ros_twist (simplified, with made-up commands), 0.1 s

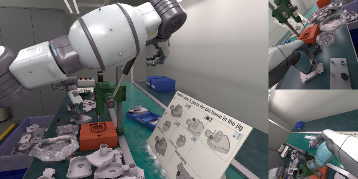R 944 -224 1202, -45 79 -42, 88 31 -36, 72, tips 22 12 153, 30 104 155, 6 105 155. L 652 194 804, -1 -1 -100, -53 85 0, 5, tips 21 -41 153, 24 -76 154, 9 -56 79. Base. Camera 724 -904 1231, 26 94 -23, 96 -27 1

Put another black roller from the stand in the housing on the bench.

right_twist: {linear: {x: 0.000, y: 0.000, z: 0.000}, angular: {x: 0.00, y: 0.00, z: 0.00}}
right_gripper: {position: 0.073}
right_thumb: {thumb_x: 0.000, thumb_y: 0.000, thumb_z: 0.000}
right_index: {index_x: 0.000, index_y: 0.000, index_z: 0.000}
right_middle: {middle_x: 0.000, middle_y: 0.000, middle_z: 0.000}
left_twist: {linear: {x: 0.000, y: 0.000, z: 0.000}, angular: {x: 0.00, y: 0.00, z: -0.09}}
left_gripper: {position: 0.000}
left_thumb: {thumb_x: 0.000, thumb_y: 0.000, thumb_z: 0.000}
left_index: {index_x: 0.000, index_y: 0.000, index_z: 0.000}
left_middle: {middle_x: 0.000, middle_y: 0.000, middle_z: 0.000}
cmd_vel: {linear: {x: 0.000, y: 0.000}, angular: {z: 0.00}}
